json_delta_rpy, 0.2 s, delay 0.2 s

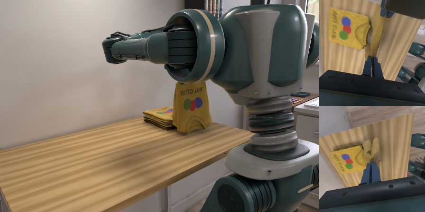R 431 -126 1037, 1 9 -100, -98 -21 -3, 3. L 411 -8 1037, 7 -7 -100, -98 -21 -5, 5. Base. Camera -476 596 1186, 85 -47 -23, -49 -87 -2

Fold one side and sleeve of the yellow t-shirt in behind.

{"right": {"position": {"x": 16.0, "y": 4.1, "z": -7.1}, "rotation": {"roll": 0.0, "pitch": -0.3, "yaw": 0.0}, "grip": 0.04}, "left": {"position": {"x": 16.3, "y": 3.6, "z": -6.8}, "rotation": {"roll": 0.0, "pitch": -0.3, "yaw": -0.2}, "grip": 0.05}}
